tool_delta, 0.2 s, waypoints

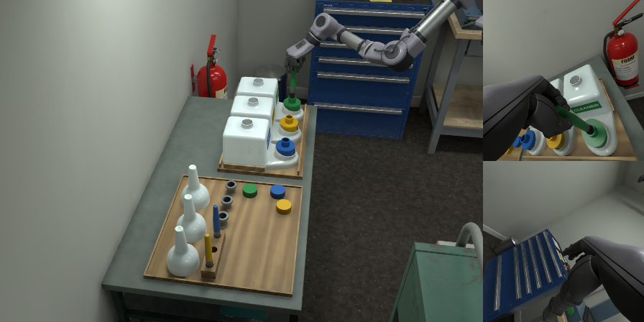R 1074 999 2134, -1 77 64, -65 -49 58, 96, tips 15 -12 123, 26 105 124, 5 106 125, -16 106 122, -40 102 103. L 203 983 1784, -3 100 -1, 98 4 19, 11, tips 15 -32 124, 21 -59 126, 5 -56 125, -12 -43 56, -28 -41 51. Base. Camera 1234, -1 63 77, 100 1 0

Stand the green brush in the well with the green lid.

R500500500t500500500i500500500r500500500 L500502524500500500489t502485495i499510497m500505498r500500500l500500500 B500500500
